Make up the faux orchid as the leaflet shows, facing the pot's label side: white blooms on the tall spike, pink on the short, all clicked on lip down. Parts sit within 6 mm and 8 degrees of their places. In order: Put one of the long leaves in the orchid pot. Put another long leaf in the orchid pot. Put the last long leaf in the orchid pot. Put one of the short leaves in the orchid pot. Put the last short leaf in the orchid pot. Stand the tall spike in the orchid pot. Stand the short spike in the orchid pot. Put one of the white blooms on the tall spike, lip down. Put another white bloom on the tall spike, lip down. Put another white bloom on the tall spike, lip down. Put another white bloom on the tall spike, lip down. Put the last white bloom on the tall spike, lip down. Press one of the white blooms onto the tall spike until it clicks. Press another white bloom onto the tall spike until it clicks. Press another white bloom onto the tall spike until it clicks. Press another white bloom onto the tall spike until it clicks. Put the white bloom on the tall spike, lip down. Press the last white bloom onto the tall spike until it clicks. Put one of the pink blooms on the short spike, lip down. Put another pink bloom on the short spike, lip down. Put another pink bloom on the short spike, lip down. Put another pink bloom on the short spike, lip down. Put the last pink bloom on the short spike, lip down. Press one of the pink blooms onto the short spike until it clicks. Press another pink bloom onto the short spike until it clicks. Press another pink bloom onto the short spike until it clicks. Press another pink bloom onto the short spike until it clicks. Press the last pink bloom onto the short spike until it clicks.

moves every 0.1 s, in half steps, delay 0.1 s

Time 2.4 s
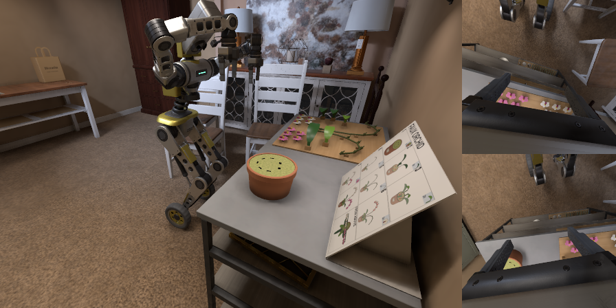C528 R499542505500600500542500591110e438500469 L536558583500600500542500591110e534515654

hold
L499500512498500498500
L497498530497500495500
L496496554497500493500
L494496574497500493500
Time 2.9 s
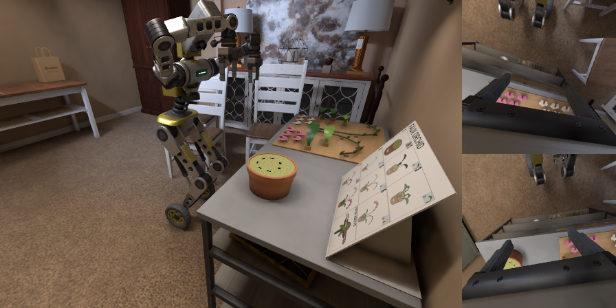C528 R499542505500600500542500591110e438500469 L536557591504600498542500591110e532516661

L491496586495500493500
L492496588496500491500
L492496580498500491500
L493498566499500494500
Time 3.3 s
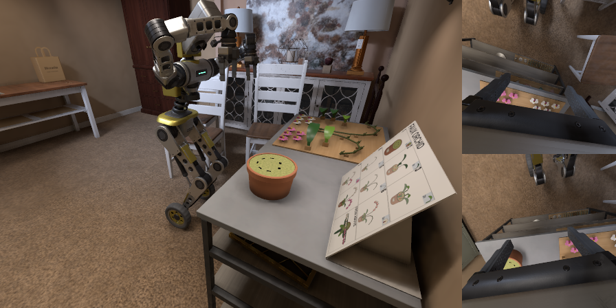C528 R499542505500600500542500591110e438500469 L534557607509599495542501591110e523524678

L495498550499500496500
L498498534499500496500
L500498520
hold
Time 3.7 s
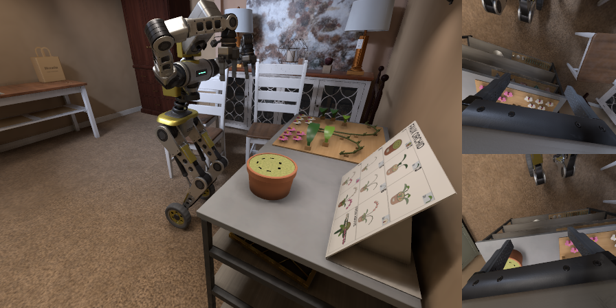C528 R499542505500600500542500591110e438500469 L534556615513599494542500591110e518529684

hold
hold
B501500503
B505500509
B510500519
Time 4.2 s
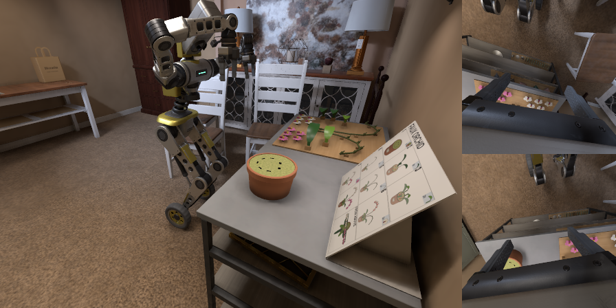C528 R500542506500600500542500591110e440500469 L534556616513599494542500591110e517529685

B515500529
B519501538
R502500500 L500502502 B524501546
B528501554
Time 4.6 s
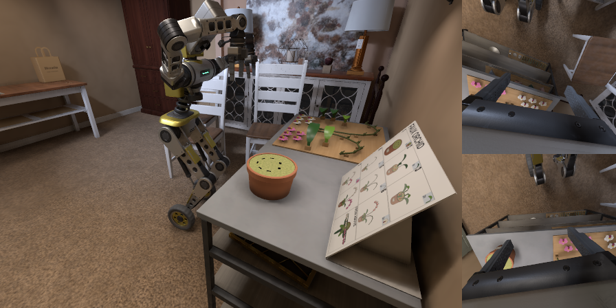C528 R516542510500600500531500595110e459500467 L537556623513599496531500595110e513529690

B531502562
B534502568
R501500504 L500500502 B537503573
B539503577
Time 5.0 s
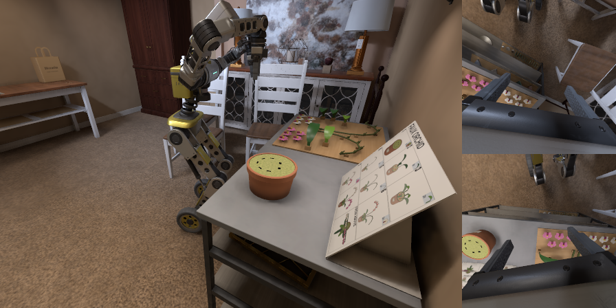C528 R539542521500600500515500599110e495500470 L540556636514599498515500599110e504529699

B541503580
L500500502500498500500 B542503582
B542503582
R500500500 B542503582
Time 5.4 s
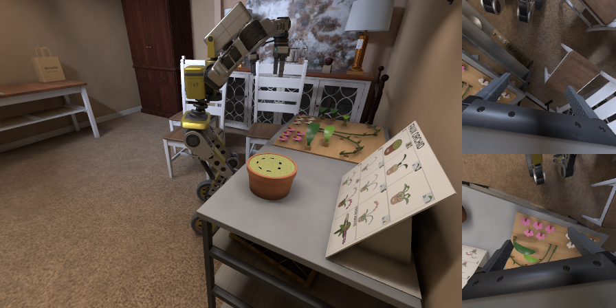C528 R568542542500600500491500600110e538500482 L542556654514599501490500599110e491529707

B541503581
B540503578
B537503574
B535502569
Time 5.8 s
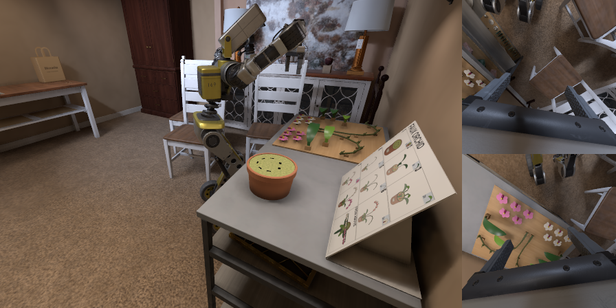C528 R590542569500600500468500595110e575500503 L539556672513599505467500594110e477529711

B532502564
B529502557
B525501549
L500500500 B521500541
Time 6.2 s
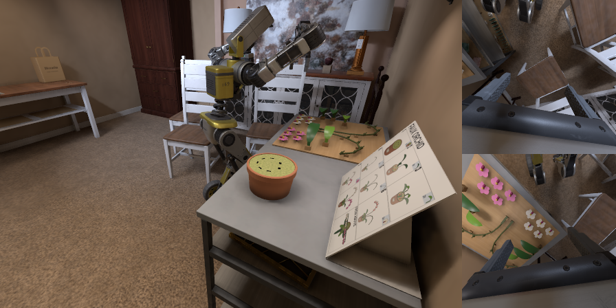C528 R603542593500600500451500587110e599500525 L533556685512599507450500587110e467529712

R501500496 B516500532
L500500498500502500500 B511501523
L500500498 B506500513
hold
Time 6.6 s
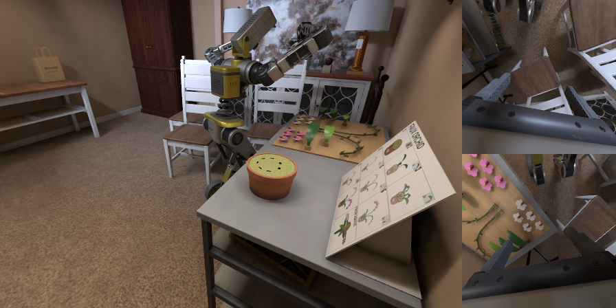C528 R607542605500600500443500582110e607500534 L530556691511599508443500582110e462529712

R498500498
hold
hold
hold
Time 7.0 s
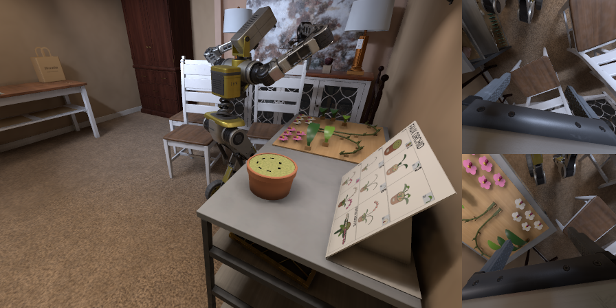C528 R607542605500600500443500582110e607500534 L530556690511599508443500582110e462529712

hold
R502502498500510500460
R507506497498520500460
R515512495496528499460
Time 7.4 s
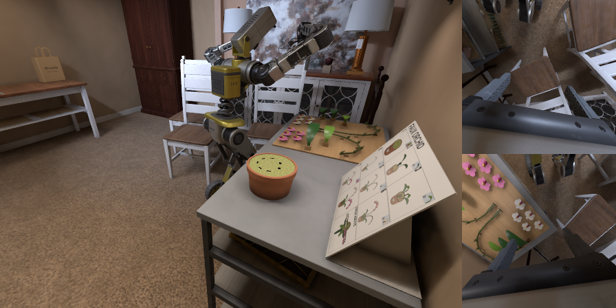C528 R608543605500600499451501587056e607500534 L530556690511599508443500582110e462529712

R524518495494534499478
R532524493495538497500
R537528492495538495500
R539528492495538493500e500498502
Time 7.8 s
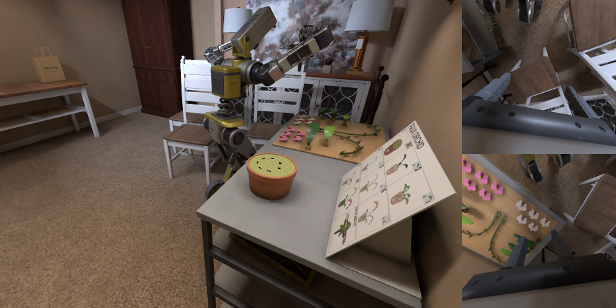C528 R615549603502600495477505597048e608501534 L530556690511599508443500582110e462529712

R541530493495538493500
R543530493496538491500
R541532493495538493500
R540530495496538491500
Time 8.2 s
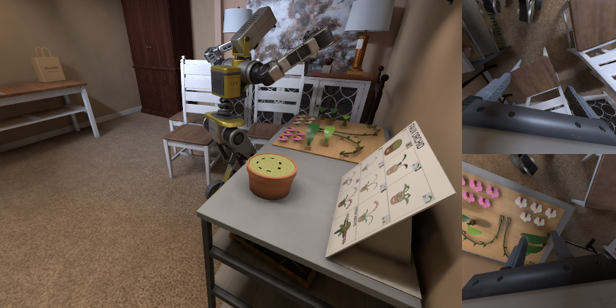C528 R623554602505599491502509600048e609501535 L530556690511599508443500582110e462529712

R540528497496538491500
R538528496496536491500
R538528496498536491500e503500515
R537526498499538494500e505504513
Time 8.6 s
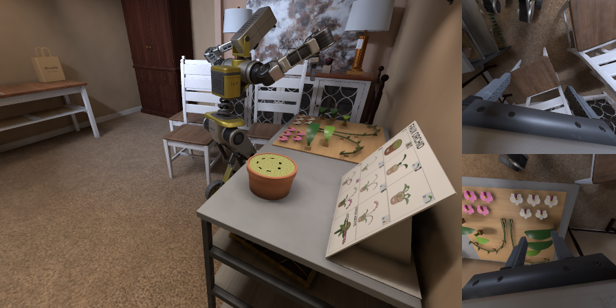C528 R631560601508599486530511595048e610502538 L530556690511599508443500582110e462529712

R535524500499538494500e513518513
R533526499499538494500e515522514
R533526501499538494500
R530524503499538494500
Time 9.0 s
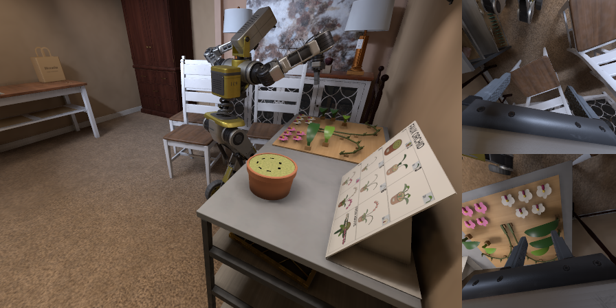C528 R639566601508598483556509582048e613506541 L530556690511599508443500582110e462529712

R530522503499538496500e515522516
R528522504499538496500e517524516
R528522504498540498500
R525522506500538498500
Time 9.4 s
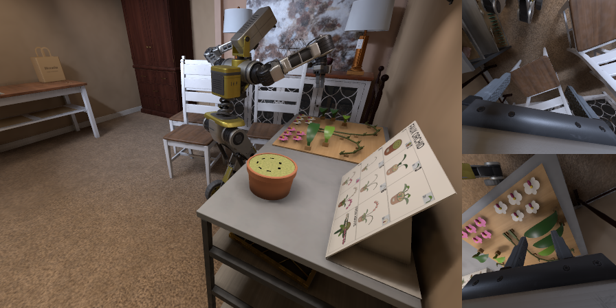C528 R645571601504598480580508559048e616509545 L530556690511599508443500582110e462529712

R523522505500538498500
R523522505498538498500
R523522507498538498500
R523522507498538498500e509522523
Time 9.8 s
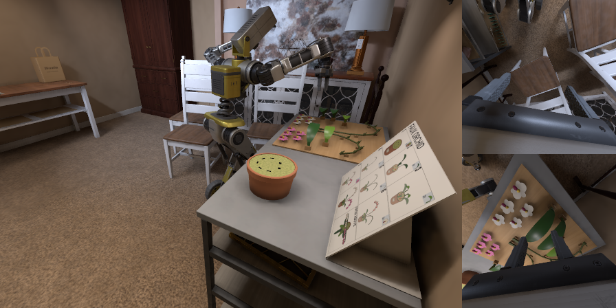C528 R650576603500598479594508535048e617512550 L530556690511599508443500582110e462529712

R521522507498538498500e512528521
R519524506498538498500
R519524508498538500500
R519524506496538499500
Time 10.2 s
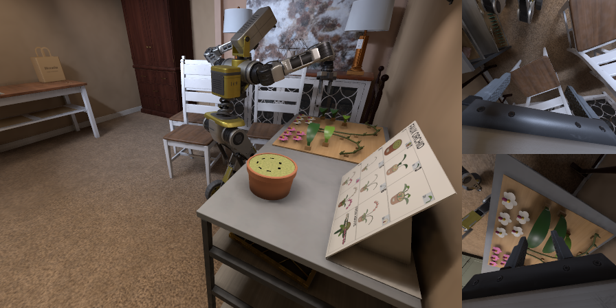C528 R654580604495597478599507510048e619518555 L530556690511599508443500582110e462529712

R519526506494538499500
R517528506495538497500
R515530507497538497500
R513532505495538497500
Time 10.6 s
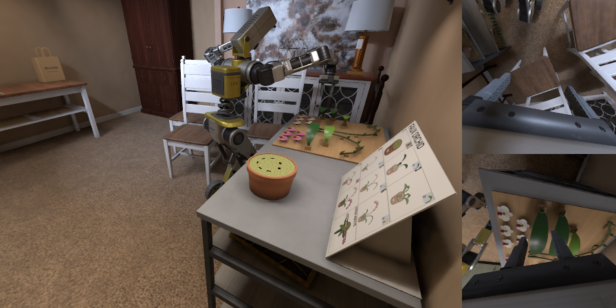C528 R658586605490597477598506481048e620522561 L530556690511599508443500582110e462529712

R512536503493538496500
R508534502493534494500
R506532501495528495500e504526509
R502524498497520495500
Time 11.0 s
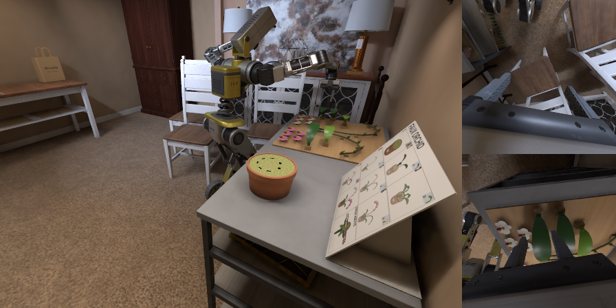C528 R660594606486596475589501455048e621528566 L530556690511599508443500582110e462529712

R500518498498514498500
hold
hold
R500500500
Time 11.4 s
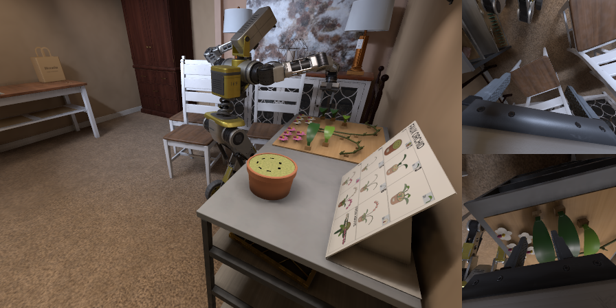C528 R660596606486596475587500452048e621529566 L530556690511599508443500582110e462529712

hold
R500504498
R500524498
R500548498
R499564496
R497568493
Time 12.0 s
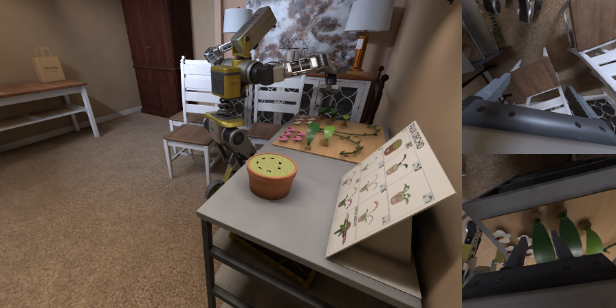C528 R660602605486596475588500452048e622533566 L530556690511599508443500582110e462529712

R497554493
R497536493
R497518495
hold
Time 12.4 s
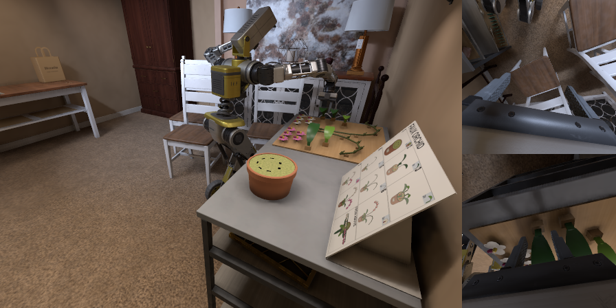C528 R659613604486596475587500452048e623537565 L530556690511599508443500582110e462529712

hold
R500498502498500500460
R500498500500500500460
R500500500500500500468
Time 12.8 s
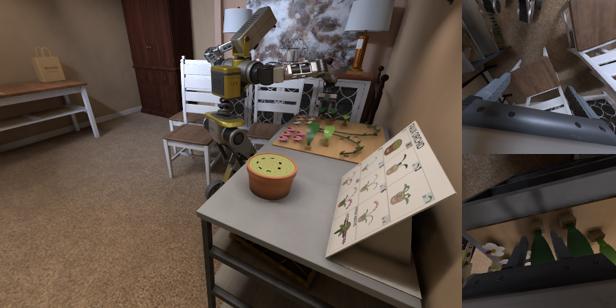C528 R659613604486596474587500452031e623537565 L530556690511599508443500582110e462529712

hold
hold
hold
R500478500
R497452497
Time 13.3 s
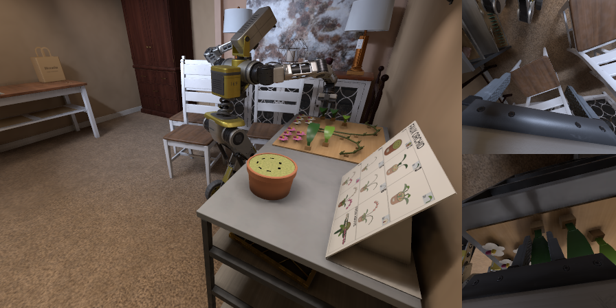C528 R659613604486596474587500452030e623537565 L530556690511599508443500582110e462529712

R489426487500496500500
R479414473500490502500
R471410457500486502500
R468414440500482502500
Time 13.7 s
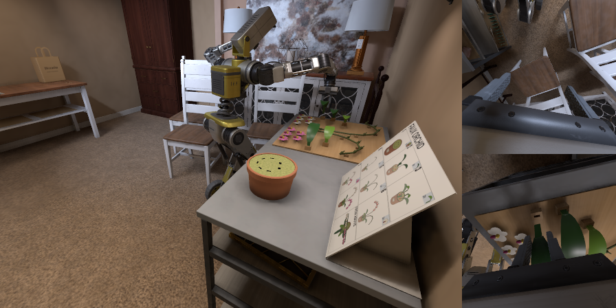C528 R655594599488596474590500457030e622526555 L530556690511599508443500582110e462529712

R476422423499480504500e484452414
R487434411499478504500
R505448403499476504500
R525464397500474502500
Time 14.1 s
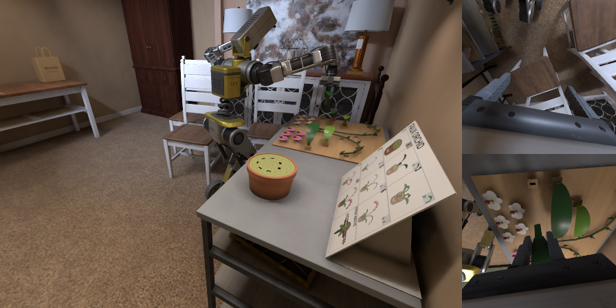C528 R652581583491596473596501470030e618518536 L530556690511599508443500582110e462529712

R547486400500474500500
R561506409498476498500
R568522427499480496500
R561532446499484496500
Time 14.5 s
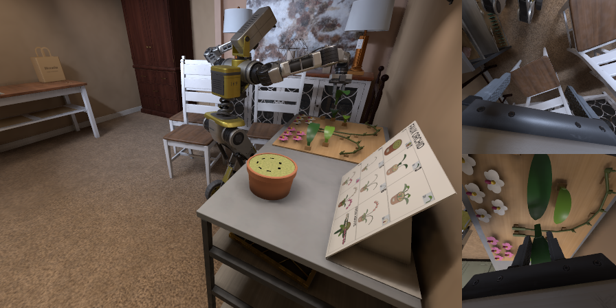C528 R662579563496596472599501488030e616522525 L530556690511599508443500582110e462529712

R546530467499488496500
R533524483
R516514493500498498500
hold
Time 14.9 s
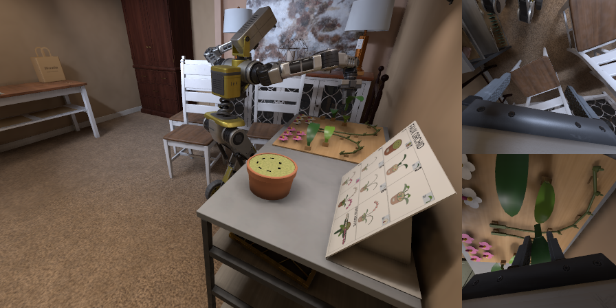C528 R671585556500596471600499495030e617524525 L530556690511599508443500582110e462529712

R500500500
hold
B499500499
B496500494
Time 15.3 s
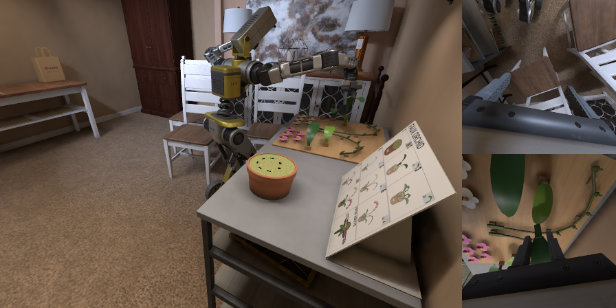C528 R671585556500596472600498495030e617524525 L530556690511599508443500582110e462529712

B490500483
B483500470
R498500498 B475501458
R499500496 L500500498 B469502448
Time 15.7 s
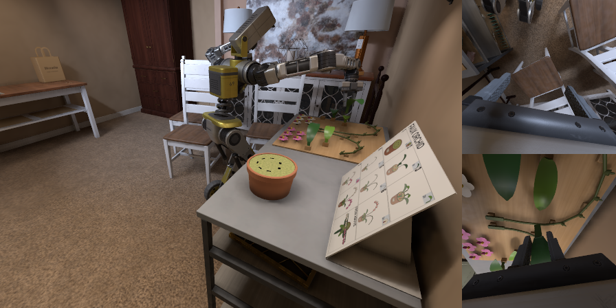C528 R662585540498596472599499487030e605524513 L533556685512599507450500587110e467529711

B464502439
B460502431
L500498498 B457503426
R498498500 B455503423
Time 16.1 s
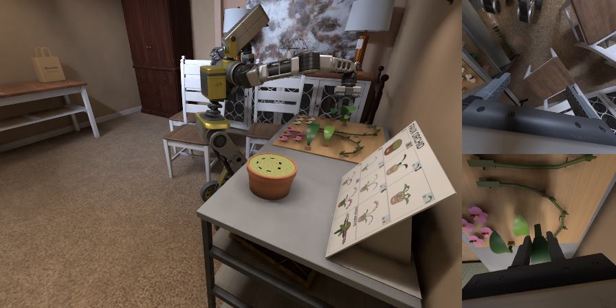C528 R634585501492596473595499468030e574525486 L537556669513599504468500595110e477529709

R498498500 B454504422
B455503423
B457503426
B460503431
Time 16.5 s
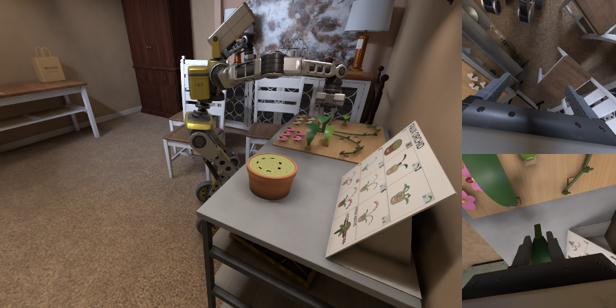C528 R594585466486596475585498447030e531525465 L537556652514599501490500600110e488529703

B464503438
B469502446
R502500502 B475501456
R503500503 B481500468
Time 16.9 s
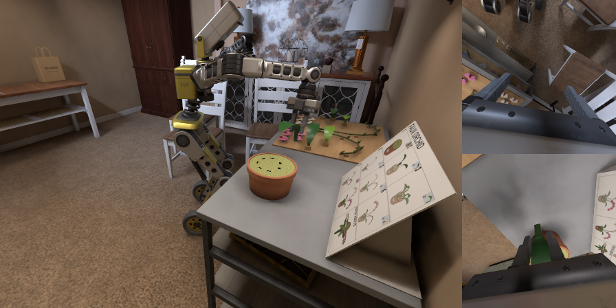C528 R560585447483596478575498434030e498525456 L535556639514599499507500600110e495529698

L502502502 B489500481
hold
R504502501 L502502502
hold
